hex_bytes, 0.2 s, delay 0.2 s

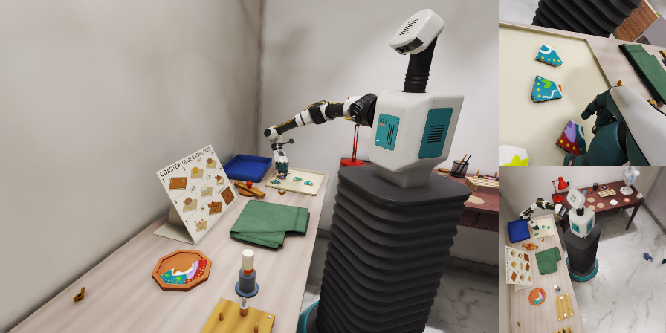R 209 557 1445, 0 100 0, 30 0 -95, 36, tips 15 12 125, 15 82 126, 6 44 74, -9 40 66, -21 39 60. Base. Camera 588, 1 34 94, 100 -4 0

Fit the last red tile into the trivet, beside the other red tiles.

80280481C800800800A0D800800800800800800800800800800800800800800800800800800
